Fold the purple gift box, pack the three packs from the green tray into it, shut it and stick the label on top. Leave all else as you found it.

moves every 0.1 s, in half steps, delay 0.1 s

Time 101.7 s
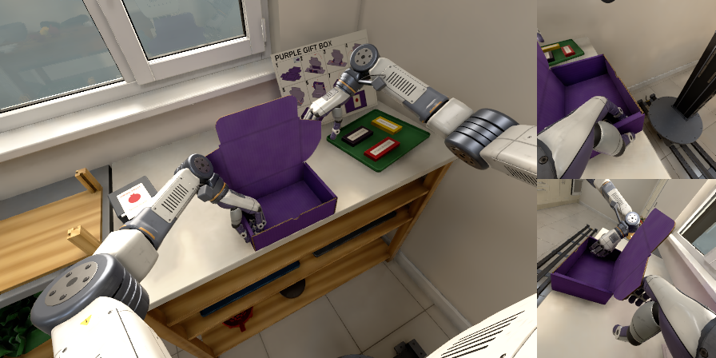C546 R530616394493598484403489480050t515514625i521579625m504579625r488580621l472582609e602590347 L474644330506587450405489471004t517462623i521443625m504443624r488445619l473444609e435582273

R511512455503516512500i500501500 Li496519491r499499501
R507510448505522514500
R501508448507528514500
R495504456507526512500 Lt503464481i491515493l500501500
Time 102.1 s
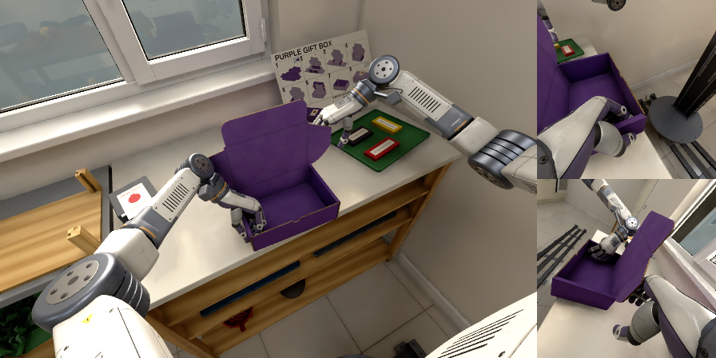C546 R533617385483598487402482490050t515514625i520578625m504579625r488580621l472582609e615599340 L474644330505587450405489471004t518464623i529446624m504444623r489445619l473444609e435582273

R488504463506522508500i501503501
R484504469504520506500
R482504471504520506500 Li495517492
R481504475504520506500i502505500
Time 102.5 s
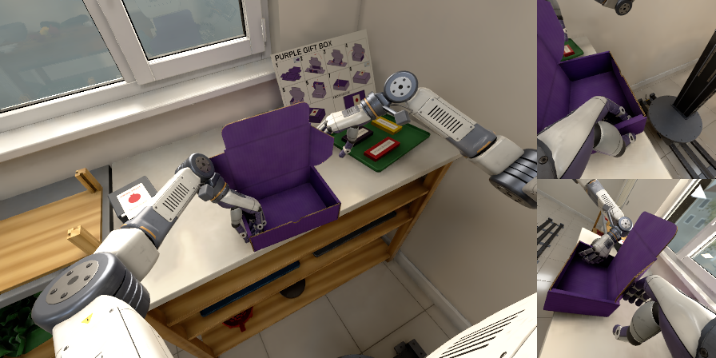C546 R532617377476597495403476506049t515514625i520577626m504579625r488580621l472582609e624606332 L474643330505587450405489471004t517463623i524445625m504444623r488444619l473444609e435582273

R477502477504520504500
R475502479504522502500 Li499518491l500501500
R475500479504522502500i503505500
R471502480504522502500
